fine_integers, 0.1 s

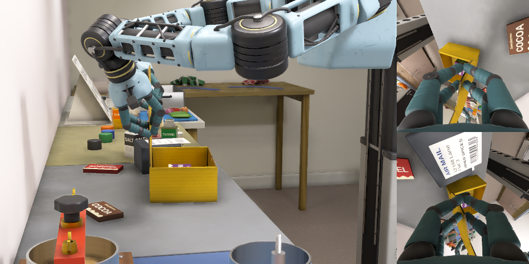R 485 -191 184, -36 40 -84, -92 0 39, 0, tips 19 -5 131, 19 8 130, -19 8 131, -19 -8 131. L 483 150 184, -35 -41 -84, 92 1 -39, 0, tips 19 7 130, 19 -6 130, -19 -10 131, -19 7 131. Base. Camera 450 1366 385, -6 -98 -17, -100 6 0
48500,-19122,18383,-20348,22101,8838,0,1855,-479,13065,1857,807,13048,-1857,849,13142,-1857,-813,13107,48319,15049,18354,20187,22193,-8831,0,1856,706,12990,1857,-644,12995,-1857,-969,13087,-1857,744,13080,0,0,0

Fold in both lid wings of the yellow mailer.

48534,-19131,18317,-20359,22061,8862,0,1855,-216,12985,1857,507,12948,-1857,332,12934,-1857,-326,12918,48261,15045,18286,20188,22220,-8820,0,1857,593,12919,1857,-388,12847,-1857,-562,12914,-1857,295,12876,-5,8,-2
